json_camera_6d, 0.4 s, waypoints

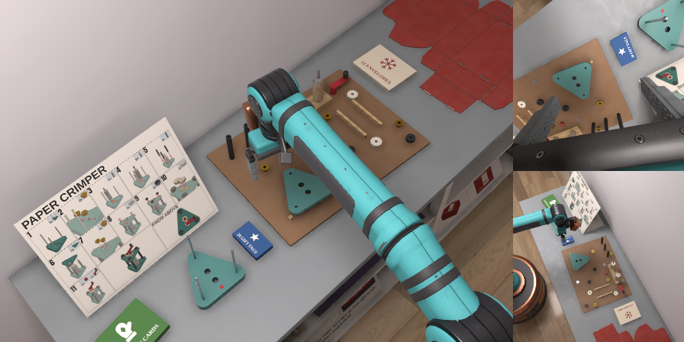R 49 -15 1364, 7 57 82, -90 39 -19, 108. Camera 1403, -7 -57 -82
{"arm": {"position": [0.049, -0.015, 1.364], "rotation": [0.426, 0.724, -0.542, -0.902, 0.387, -0.192], "gripper": 0.108}}

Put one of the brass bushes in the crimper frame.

{"arm": {"position": [0.037, -0.024, 1.482], "rotation": [0.839, 0.410, -0.358, -0.539, 0.713, -0.448], "gripper": 0.035}}
